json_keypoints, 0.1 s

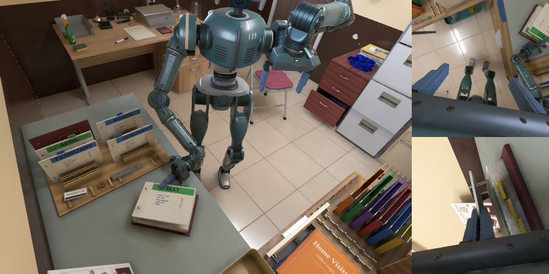R 601 -296 72, 74 -67 -9, -1 13 -99, 3. L 492 86 489, 0 0 -100, 0 -100 0, 110. Base. Camera 1089 -203 889, -68 8 -73, 4 100 8
{"right": {"points": [512.8, -215.3, 82.8, 601.4, -297.1, 83.7, 601.3, -294.1, 60.5]}, "left": {"points": [491.8, 86.5, 609.4, 491.9, 21.4, 489.5, 491.8, 151.4, 489.4]}, "base": [0.0, 0.0, 0.000]}

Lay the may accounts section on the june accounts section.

{"right": {"points": [514.4, -216.8, 82.4, 603.0, -298.4, 82.2, 603.0, -295.9, 61.9]}, "left": {"points": [491.7, 86.4, 609.1, 491.8, 21.4, 489.1, 491.7, 151.4, 489.1]}, "base": [0.1, 0.1, 0.000]}
